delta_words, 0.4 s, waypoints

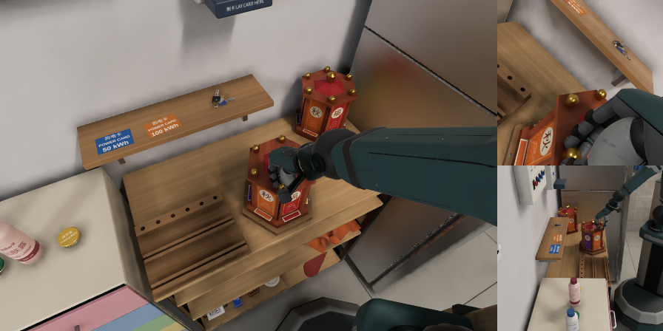R 68 537 345, 2 100 -5, -45 6 89, 9, tips 15 33 124, 23 58 125, 5 58 124. Base. Camera 730, -1 80 60, 100 1 0

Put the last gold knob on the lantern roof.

R down 1 tipnear 1 open 7t500496500i500504500m500504500 B500500500
